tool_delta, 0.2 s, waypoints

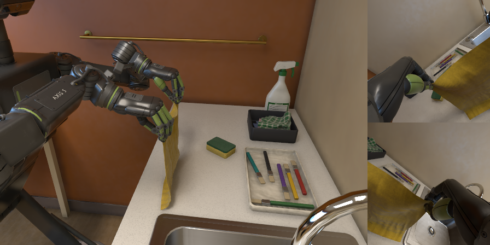R -55 346 608, 39 92 -1, 92 -39 -4, 0, tips 16 46 121, 22 57 125, 4 55 124, -12 52 122, -27 54 109. L -24 345 824, 39 92 -10, -89 40 23, 0, tips 11 -42 125, 17 -50 125, 3 -50 126, -12 -47 121, -28 -49 109. Base. Camera 1483, 0 46 89, 100 0 0

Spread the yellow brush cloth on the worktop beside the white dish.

R499507514502500500500t502511495i499490496m500498499r500500500l500500500 L499492515498501500500t507472489i502515494m501509495l500500500 B500500500
